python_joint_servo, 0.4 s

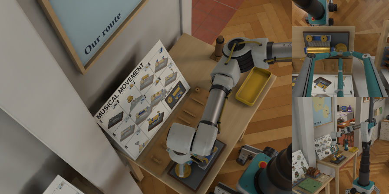R joints 69 -17 -91 93 69 -96 45, 337 305 919, 0 0 -100, 45 89 -1, 19, tips 0 -19 198, 13 7 197, -13 7 197. Torso joints 428. Base. Camera 124 562 2134, 37 -29 -88, -77 -63 -12
arm.servo_j([1.200, -0.289, -1.588, 1.624, 1.213, -1.683, 0.791])
arm.gripper.move(0.019)
arm.move_thumb(0.000, -0.019, 0.198)
arm.move_index(0.013, 0.007, 0.197)
arm.move_middle(-0.013, 0.007, 0.197)
torso.move(0.428)
base.move(0.000, 0.000, 0.000)

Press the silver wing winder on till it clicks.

arm.servo_j([1.352, -0.215, -1.526, 1.872, 1.386, -1.729, 0.962])
arm.gripper.move(0.050)
arm.move_thumb(0.000, -0.031, 0.199)
arm.move_index(0.027, 0.015, 0.200)
arm.move_middle(-0.027, 0.015, 0.199)
